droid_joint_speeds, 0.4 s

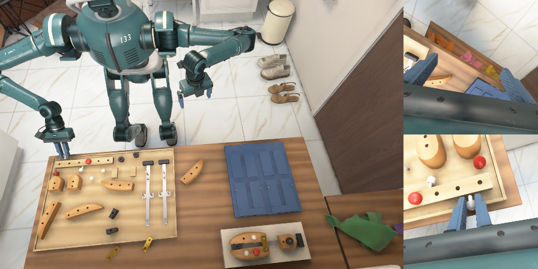R joints 78 69 -102 128 -147 61 78, 455 -263 799, 61 1 -79, 0 -100 -1, 16. L joints 108 80 -85 128 -73 105 -107, 317 322 981, -1 0 -100, -38 92 0, 110. Torso joints 305. Base. Camera 884 302 1756, -46 4 -89, 6 100 2

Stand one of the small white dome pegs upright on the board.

[0.34, -0.15, 0.11, -0.36, 1.19, 0.20, -0.53, 1.00, 0.01, 0.00, 0.00, -0.01, 0.01, 0.01, 0.00, 0.00, -0.004, 0.000, 0.000, 0.000]
